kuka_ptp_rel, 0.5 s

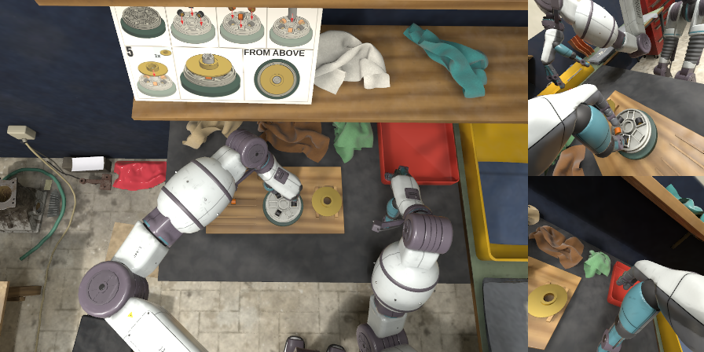R joints 46 -18 -17 123 -23 -110 3, 639 11 169, 0 0 -100, 100 0 0, 119, tips 21 -14 152, 30 130 154, 6 130 155. L joints 85 65 -66 101 113 -76 -75, 615 311 98, 0 0 -100, 22 98 0, 11, tips 21 -36 153, 23 -80 154, 9 -55 93. Torso joints 451. Base. Camera 369 321 1209, 25 5 -97, 19 -98 0

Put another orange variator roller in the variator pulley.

R: PTP_REL {A1 -0.02, A2 0.03, A3 0.10, A4 -0.04, A5 0.09, A6 0.05, A7 -0.02}
L: PTP_REL {A1 -2.63, A2 11.33, A3 -0.64, A4 0.04, A5 4.56, A6 6.27, A7 -1.20}
L: GRIP(12.4)
L: SET_index({index_x 0.9, index_y 0.1, index_z 0.1})
